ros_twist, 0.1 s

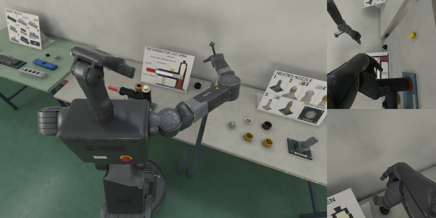R 668 -535 304, 60 40 -69, 55 -83 0, 29, tips 15 16 124, 15 77 126, 7 44 74, -10 40 66, -21 39 60. L 290 -101 198, 67 10 -74, -30 94 -15, 27, tips 15 -17 124, 15 -76 126, 6 -43 75, -10 -40 66, -22 -39 59. Base. Camera -331 -190 996, 61 -2 -79, 0 -100 3

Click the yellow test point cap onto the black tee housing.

right_twist: {linear: {x: 0.000, y: 0.000, z: 0.000}, angular: {x: 0.00, y: 0.00, z: 0.00}}
right_gripper: {position: 0.029}
right_thumb: {thumb_x: 0.000, thumb_y: 0.000, thumb_z: 0.000}
right_index: {index_x: 0.000, index_y: 0.000, index_z: 0.000}
right_middle: {middle_x: 0.000, middle_y: 0.000, middle_z: 0.000}
right_ring: {ring_x: 0.000, ring_y: 0.000, ring_z: 0.000}
right_little: {little_x: 0.000, little_y: 0.000, little_z: 0.000}
left_twist: {linear: {x: -0.059, y: -0.160, z: -0.114}, angular: {x: 0.09, y: -0.14, z: -0.63}}
left_gripper: {position: 0.028}
left_thumb: {thumb_x: 0.000, thumb_y: 0.000, thumb_z: 0.000}
left_index: {index_x: 0.000, index_y: 0.000, index_z: 0.000}
left_middle: {middle_x: 0.000, middle_y: 0.000, middle_z: 0.000}
left_ring: {ring_x: 0.000, ring_y: 0.000, ring_z: 0.000}
left_little: {little_x: 0.000, little_y: 0.000, little_z: 0.000}
cmd_vel: {linear: {x: 0.000, y: 0.000}, angular: {z: 0.00}}
